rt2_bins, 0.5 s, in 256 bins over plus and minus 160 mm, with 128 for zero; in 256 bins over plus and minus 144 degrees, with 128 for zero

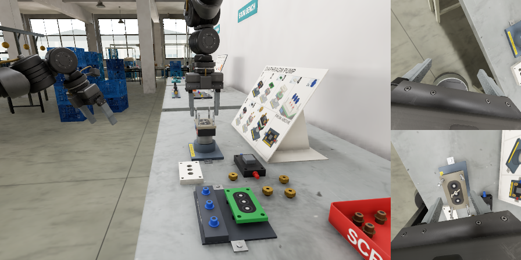R 599 -131 137, 0 0 -100, 64 -77 0, 65. L 426 157 111, 40 -11 -91, -3 -99 11, 110. Base. Camera -7 -512 298, 79 54 -29, 56 -83 -2

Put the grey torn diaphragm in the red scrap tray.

0 128 128 111 128 128 128 103 128 128 128 128 128 128 0 128 128 128
